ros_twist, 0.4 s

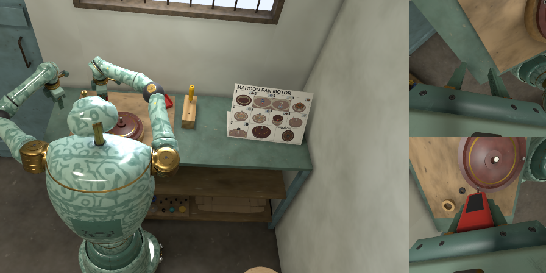R 522 76 232, 1 1 -100, -98 -17 -1, 42. L 504 293 202, 0 0 -100, -72 -69 0, 46. Base. Camera -699 -245 1547, 61 -10 -79, -2 -99 11

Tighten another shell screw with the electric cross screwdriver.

right_twist: {linear: {x: 0.000, y: 0.000, z: -0.001}, angular: {x: 0.00, y: 0.00, z: 0.00}}
right_gripper: {position: 0.032}
left_twist: {linear: {x: 0.000, y: 0.000, z: 0.000}, angular: {x: 0.00, y: 0.00, z: 0.00}}
left_gripper: {position: 0.046}
cmd_vel: {linear: {x: 0.000, y: 0.000}, angular: {z: 0.000}}
